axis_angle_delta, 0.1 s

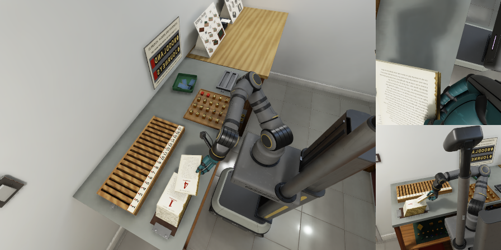R 312 271 177, 47 71 -52, -29 -43 -85, 5, tips 13 30 104, 18 49 104, 3 47 104. Base. Camera 211 535 887, 28 -52 -81, -90 -43 -4

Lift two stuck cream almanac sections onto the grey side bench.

position: 0.0 0.0 0.0; rotation: 0.59 -0.81 0.01 0.1; gripper: 0.0; thumb: -0.1 1.6 -0.7; index: 0.0 -0.8 -0.3; middle: 0.1 -0.6 -0.2
base: -0.2 -0.9 0.0
